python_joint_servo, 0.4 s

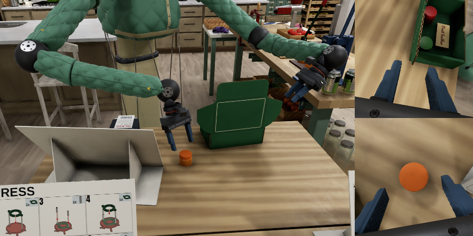R joints 45 53 -73 106 41 -64 54, 739 -290 865, 37 3 -93, 7 -100 0, 76. L joints 49 22 -39 65 86 -99 -89, 896 137 995, -31 -61 -73, -89 45 0, 36. Torso joints 875. Base. Camera 1410 -792 1449, -71 51 -49, 59 81 -2
right.servo_j([0.790, 0.933, -1.273, 1.854, 0.719, -1.121, 0.945])
right.gripper.move(0.076)
left.servo_j([0.863, 0.389, -0.680, 1.130, 1.498, -1.725, -1.548])
left.gripper.move(0.036)
torso.move(0.875)
base.move(0.000, 0.000, 0.000)

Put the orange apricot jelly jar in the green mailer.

right.servo_j([0.774, 0.912, -1.276, 1.811, 0.705, -1.094, 0.935])
left.servo_j([0.863, 0.388, -0.680, 1.129, 1.498, -1.725, -1.548])
